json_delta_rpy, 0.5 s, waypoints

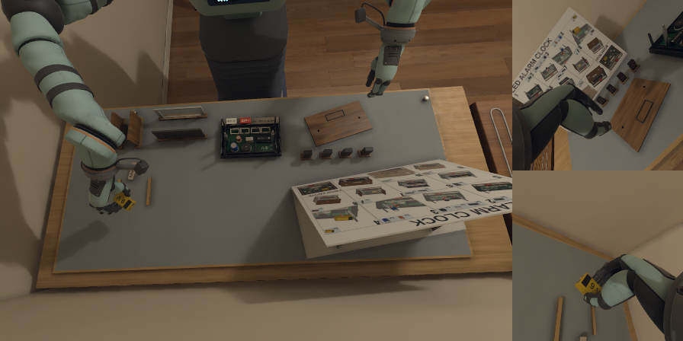R 711 -302 114, 0 -1 -100, 80 -59 0, 22, tips 13 23 104, 17 57 105, 3 57 105. L 466 324 135, 0 -1 -100, -100 9 0, 9, tips 13 -24 104, 13 -54 105, 5 -36 62. Base. Camera 813 46 682, -27 -3 -96, 5 100 -5

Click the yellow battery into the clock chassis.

{"right": {"position": {"x": -44.8, "y": 108.7, "z": 5.1}, "rotation": {"roll": 0.7, "pitch": 0.2, "yaw": 10.1}, "grip": 0.08, "thumb": {"thumb_x": 0.9, "thumb_y": 10.6, "thumb_z": -2.6}, "index": {"index_x": 0.6, "index_y": -6.5, "index_z": -1.4}, "middle": {"middle_x": 0.2, "middle_y": -3.6, "middle_z": -1.0}}, "left": {"position": {"x": 0.1, "y": 0.1, "z": -0.3}, "thumb": {"thumb_x": -0.2, "thumb_y": -0.4, "thumb_z": 0.0}, "index": {"index_x": -0.1, "index_y": 0.3, "index_z": 0.0}, "middle": {"middle_x": -0.1, "middle_y": -0.1, "middle_z": 0.2}}, "base": {"forward": 0.1, "left": 0.0, "turn_left": 0.0}}
